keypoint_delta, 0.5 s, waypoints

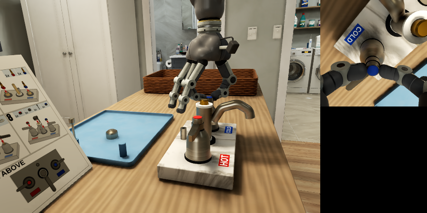R 125 160 595, -1 100 -5, -94 -3 -35, 17, tips 0 -22 157, 30 97 176, 0 18 160, -30 95 176. Base. Camera 1117, -1 28 96, 100 5 0

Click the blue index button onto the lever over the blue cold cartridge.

R500497500504500502495500499t500497500i500501500m500502500r500503498 B499500500
